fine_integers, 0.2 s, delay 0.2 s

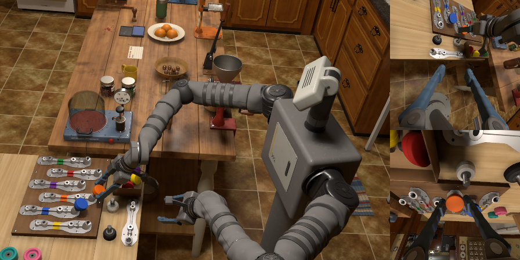R 695 -205 20, 56 -12 -82, 2 99 -13, 46. L 484 10 122, 41 -58 -70, -45 -80 40, 53. Camera 712 994 1346, -22 -73 -65, -97 21 9
69535,-20484,2023,-194,25369,-1747,4575,48424,1001,12186,24435,-4467,7345,5347

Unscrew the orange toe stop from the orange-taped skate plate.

69529,-20496,2226,-13926,22358,-5654,3732,48441,993,12178,24433,-4469,7341,5346
